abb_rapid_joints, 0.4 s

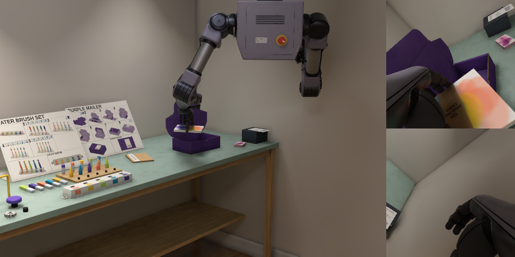R joints 24 1 131 17 -103 -29, 524 -236 496, 37 -11 -92, 78 59 23, 47, tips 15 16 124, 23 77 125, 5 78 125, -14 78 121, -35 78 109. L joints -24 26 107 20 -39 4, 371 387 147, 10 2 -100, -99 9 -9, 96, tips 14 9 123, 26 -109 122, 5 -109 123, -16 -108 122, -39 -100 104. Torso joints 751. Base. Camera -2403 185 693, 98 6 -19, 6 -100 0
T_ROB_R: MoveAbsJ [24.4,1.3,131.5,16.8,-103.4,-29.2], vmax, fine, tool0;
T_ROB_R: g_MoveTo 46.5;
T_ROB_R: Set_thumb [14.8,16.1,124.1];
T_ROB_R: Set_index [23.2,77.5,125.4];
T_ROB_R: Set_middle [5.0,77.7,125.0];
T_ROB_R: Set_ring [-13.6,78.0,121.5];
T_ROB_R: Set_little [-34.6,78.4,109.2];
T_ROB_L: MoveAbsJ [-24.2,26.0,107.4,19.5,-39.3,4.2], vmax, fine, tool0;
T_ROB_L: g_MoveTo 96.0;
T_ROB_L: Set_thumb [14.5,8.6,123.4];
T_ROB_L: Set_index [26.3,-108.9,122.5];
T_ROB_L: Set_middle [5.0,-109.2,123.0];
T_ROB_L: Set_ring [-16.3,-108.4,121.6];
T_ROB_L: Set_little [-39.3,-100.1,104.3];
Set_torso [751.1];
Set_base [0.0,0.0,0.0];

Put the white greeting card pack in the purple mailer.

T_ROB_R: MoveAbsJ [24.4,1.4,131.5,16.9,-103.4,-29.2], vmax, fine, tool0;
T_ROB_R: g_MoveTo 46.4;
T_ROB_R: Set_thumb [14.9,15.9,124.0];
T_ROB_R: Set_index [23.4,77.6,125.4];
T_ROB_R: Set_ring [-13.7,78.1,121.5];
T_ROB_R: Set_little [-34.8,78.5,109.2];
T_ROB_L: MoveAbsJ [-17.4,13.7,101.8,-2.3,-43.0,21.0], vmax, fine, tool0;
T_ROB_L: g_MoveTo 87.4;
T_ROB_L: Set_thumb [12.9,-7.4,125.4];
T_ROB_L: Set_index [27.3,-100.5,124.9];
T_ROB_L: Set_middle [5.0,-104.1,124.6];
T_ROB_L: Set_ring [-16.3,-97.7,124.2];
T_ROB_L: Set_little [-39.9,-101.4,103.6];
Set_base [-0.1,0.1,0.0];
